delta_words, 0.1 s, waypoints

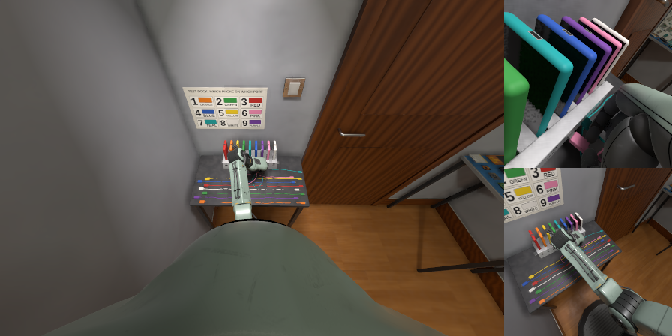R 28 832 573, -7 99 14, 97 3 26, 1, tips 19 42 129, 24 70 131, 8 54 76, -14 51 68. Base. Camera 1644, 0 82 58, 100 0 0

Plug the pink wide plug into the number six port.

R left 3 away 11 tipaway 1 ccw 1 close 1t506520489i504482489m500500500r500500500 B501500500
